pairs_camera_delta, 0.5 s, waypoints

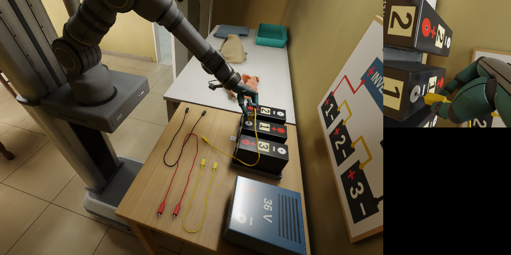R 204 -46 623, 19 98 3, 96 -19 19, 2, tips 14 29 104, 14 50 105, 5 38 52. Base. Camera 545, 2 -71 -71

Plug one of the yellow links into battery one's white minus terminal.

position x=-1 y=+4 z=+5 grip=-2 thumb thumb_x=+1 thumb_y=+12 thumb_z=-4 index index_x=+2 index_y=-11 index_z=-4 middle middle_x=+0 middle_y=+0 middle_z=+0 | base forward=+0 left=+0 turn_left=+0.0
